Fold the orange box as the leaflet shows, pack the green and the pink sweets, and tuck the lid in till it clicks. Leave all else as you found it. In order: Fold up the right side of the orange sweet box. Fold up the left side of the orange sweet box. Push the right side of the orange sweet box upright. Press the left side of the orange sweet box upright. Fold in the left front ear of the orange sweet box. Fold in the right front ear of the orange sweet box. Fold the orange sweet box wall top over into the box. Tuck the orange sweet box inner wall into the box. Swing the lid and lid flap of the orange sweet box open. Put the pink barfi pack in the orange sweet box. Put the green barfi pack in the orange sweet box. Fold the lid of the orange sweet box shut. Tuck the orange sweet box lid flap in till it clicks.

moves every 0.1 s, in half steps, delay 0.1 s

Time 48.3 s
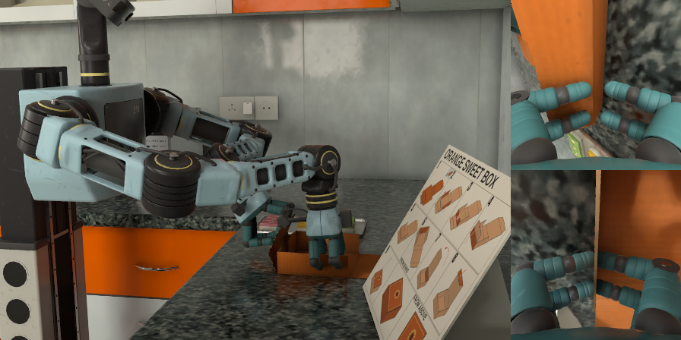C509 R533601564511599497525500597000t519494606i519505607m481504607r481493606e462547525 L512594600564574482429567521016t519517608i519486607m481485606r481515607e495551684

L524506495505500518500i500496502m500497502
L518506495511500539500i500496502
L517508496512500549500e509480490
L511508497511500548500
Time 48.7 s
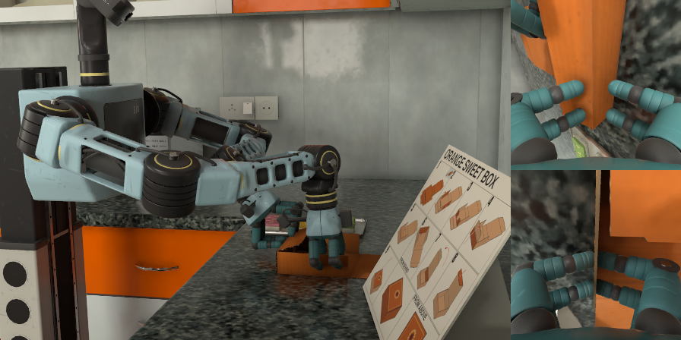C509 R533601564511599497525500597000t519494606i519505607m481504607r481493606e462547525 L517594599563576483427565521023t519520609i519480609m481481609r481520609e495551683

L506508497511502545500i500499501
L501508499511500545500i500502499
L501510499512500546500
L500512500512500549500
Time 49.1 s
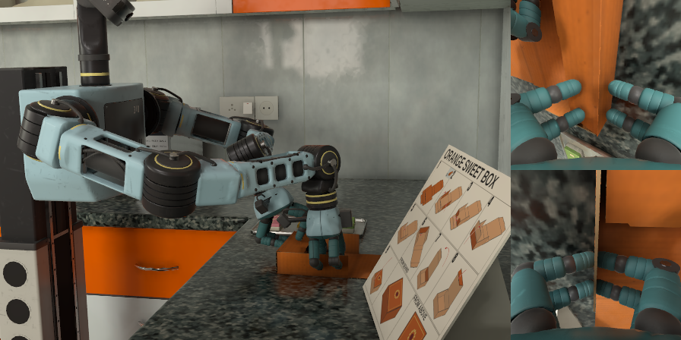C509 R533601564511599497525500597000t519494606i519505607m481504607r481493606e462547525 L518596598542590488413543525025t519520609i519478610m481480609r481520609e496548681

L496514499511502550500
L496512499509500538500i500501500
L496508499505500524500
hold
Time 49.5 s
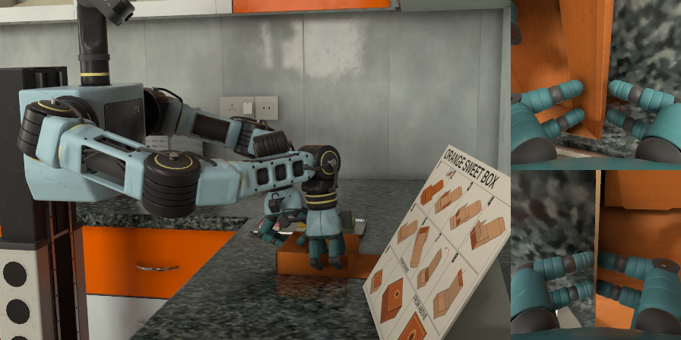C509 R533601564511599497525500597000t519494606i519505607m481504607r481493606e462547525 L518598598518598495406518527024t519520609i519480609m481479609r481520609e497548677

Lm500501501
hold
Lm500501500
hold
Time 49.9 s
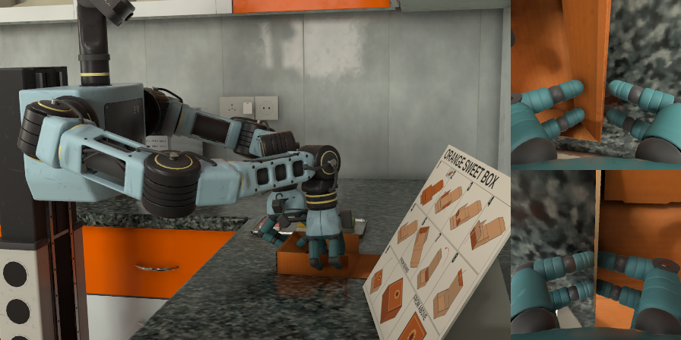C509 R533601564511599497525500597000t519494606i519505607m481504607r481493606e462547525 L517598598513599496405514527023t519520609i519480609m481480610r481520609e497548676

Lt500499500m500501500r500499500
L499504501501500501500t500495500r500495500
L499508501502500504500m500501499
L497512500502500507500t500495500r500495500
L496514502t500497500r500495500
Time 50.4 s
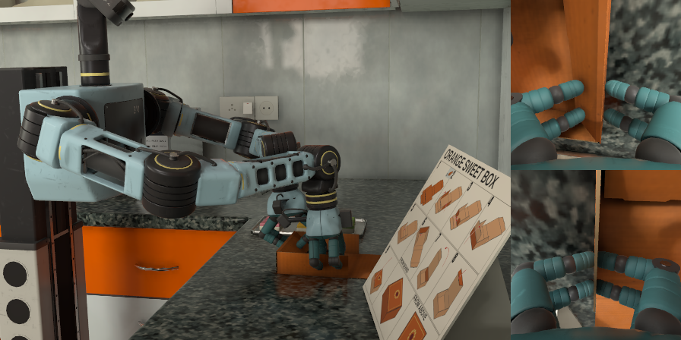C509 R533601564511599497525500597000t519494606i519505607m481504607r481493606e462547525 L517599598512599496405512527019t519515609i519480609m481480609r481516609e497549676

L493514502t500499500r500499500
L492512503t500494496i500510494m500510495r500492494
L492512503t500489491i500518487m500518488r500485487
L490510505t500487487i500522481m500521482r500481481
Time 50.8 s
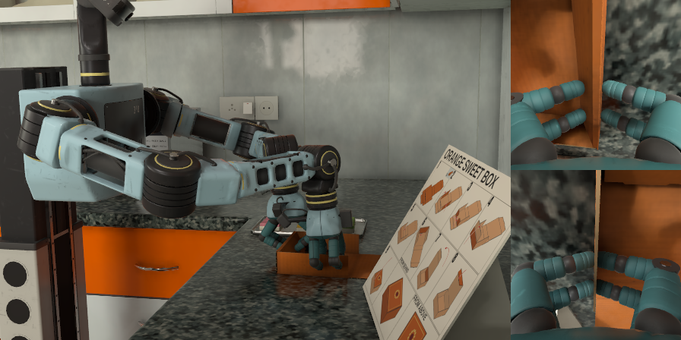C509 R533601564510599497525500597000t519494606i519505607m481504607r481493606e462547525 L516601599509600497404510528012t519512608i519483607m481484607r481512607e497549675

L492504503t500490491i500517486m500517486r500484486
Lt500491493i500515489m500515488r500485488
L496500502t500493495i500510494m500511493r500488491
Li500510494
